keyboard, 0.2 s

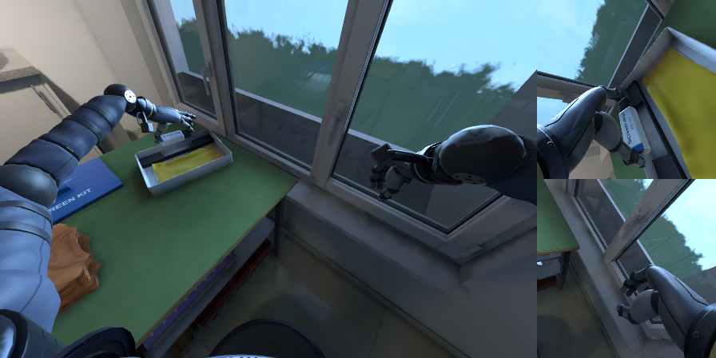R 265 350 297, 0 100 0, 14 0 99, 22, tips 15 28 124, 23 66 125, 6 66 126, -10 40 66, -22 39 59. L -355 416 629, -21 94 26, -78 0 -63, 96, tips 14 21 117, 21 -110 122, 4 -110 123, -18 -144 99, -35 -115 94. Base. Camera 502, 0 72 69, 100 0 0

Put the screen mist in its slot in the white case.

L> a8 f12 w3
